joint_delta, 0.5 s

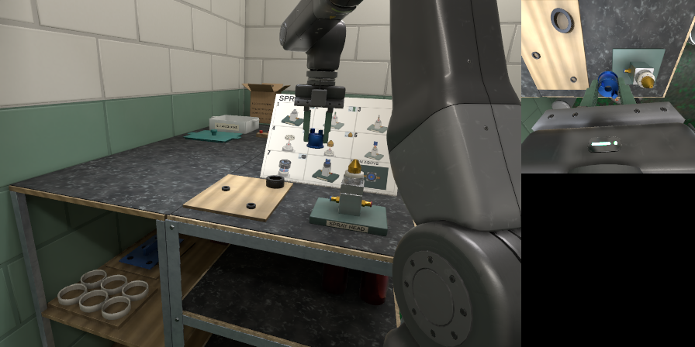R joints -4 33 72 0 75 27, 594 -23 1097, 1 0 -100, -39 -92 -1, 35. Torso joints 491. Base. Camera -134 236 1237, 94 -16 -30, -16 -99 3

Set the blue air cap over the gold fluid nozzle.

R571436576498493121494 B500500500
